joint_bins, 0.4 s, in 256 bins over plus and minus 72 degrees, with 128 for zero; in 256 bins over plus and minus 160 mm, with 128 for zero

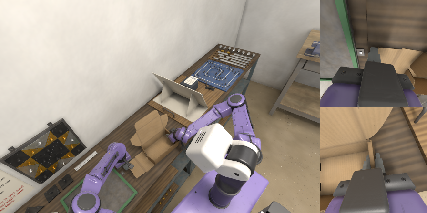R joints 103 56 55 128 -126 -73 115, 516 -195 27, 68 -2 -73, -3 -100 0, 13. L joints 113 26 48 90 -46 -73 68, 540 151 17, 0 1 -100, -3 -100 -1, 0. Torso joints 674. Base. Camera 27 213 976, 56 -41 -72, -66 -74 -9

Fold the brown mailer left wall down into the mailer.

128 128 128 128 128 128 128 25 132 127 130 128 133 123 130 2 128 128 128 128
